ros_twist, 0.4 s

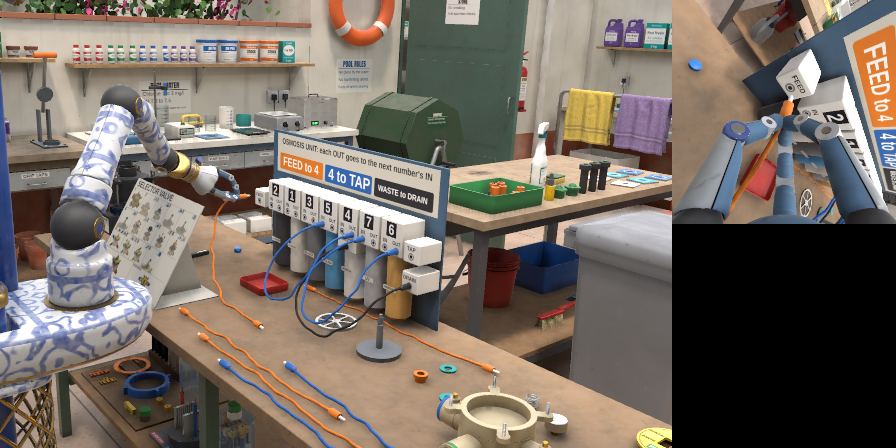R 651 322 235, 86 -9 -49, 16 -88 44, 1, tips 0 -9 146, 5 3 145, -8 7 148. Base. Camera -475 -1553 741, 61 75 -26, 78 -62 4

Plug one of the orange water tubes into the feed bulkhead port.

twist: {linear: {x: 0.031, y: 0.014, z: -0.033}, angular: {x: 0.01, y: -0.02, z: -0.01}}
gripper: {position: 0.000}
thumb: {thumb_x: 0.000, thumb_y: -0.002, thumb_z: 0.002}
index: {index_x: 0.002, index_y: 0.002, index_z: 0.002}
middle: {middle_x: 0.000, middle_y: 0.003, middle_z: 0.000}
cmd_vel: {linear: {x: 0.000, y: 0.000}, angular: {z: 0.000}}
